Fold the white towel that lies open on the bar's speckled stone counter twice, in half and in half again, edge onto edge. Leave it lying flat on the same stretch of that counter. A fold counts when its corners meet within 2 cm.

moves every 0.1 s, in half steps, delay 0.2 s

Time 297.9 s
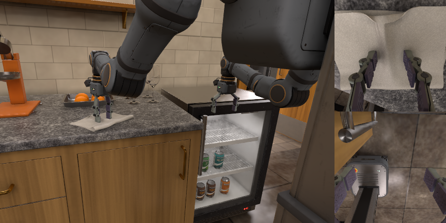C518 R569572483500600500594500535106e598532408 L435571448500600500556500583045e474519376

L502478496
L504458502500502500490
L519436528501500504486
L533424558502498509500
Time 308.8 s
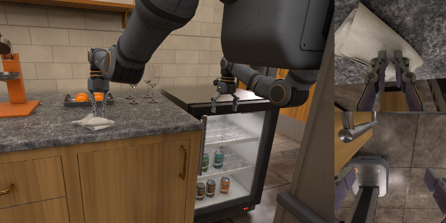C518 R569572483500600500594500535106e598532408 L433567440503597477597503523013e473513382

L514490440514500505500
L515492438518500506500
L515494438522500508500
L513496436525500509500
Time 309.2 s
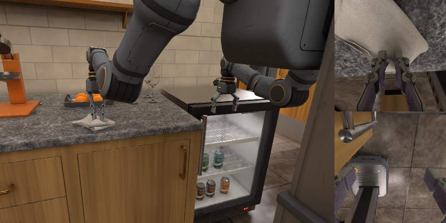C518 R569572483500600500594500535106e598532408 L435566430500598482597504523013e472523369

L513496439527500509500
L512492440530502509500
L510484444528502506500
L504462456520502497500
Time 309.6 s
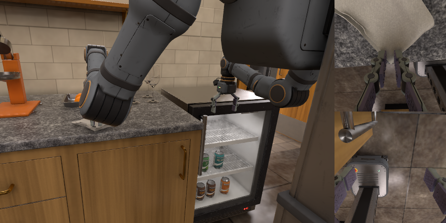C518 R569572483500600500594500535106e598532408 L438565420494600497597506524013e469528347

L491444472513500487540
L457434488510498477540
L424436496508496471540
L405438498509492463540
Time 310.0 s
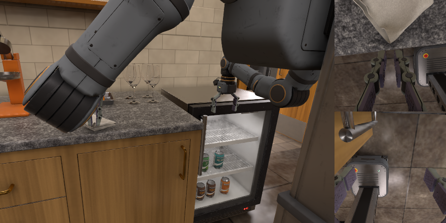C518 R569572483500600500594500535106e598532409 L438560411494599511597504523013e458519327

L405442498511490459540
L419450497509490460535
L438460498508492465500
L466476499506496478500
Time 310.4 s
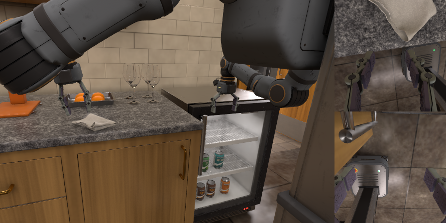C518 R569572483500600500594500535106e598532408 L424550411514598515595482526059e446504327

hold
hold
hold
hold
